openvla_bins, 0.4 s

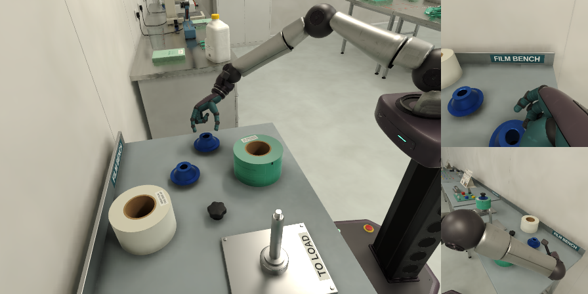R -56 -70 1028, 7 100 -7, -100 7 2, 43, tips 15 7 124, 16 87 125, 6 44 75, -10 41 66, -22 39 60. Base. Camera 637, -6 -80 -59

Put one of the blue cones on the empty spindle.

128 141 138 128 128 128 89 128 133 128 128 122 128 128 128 128 128 128 128 128 128 128 128 128 128
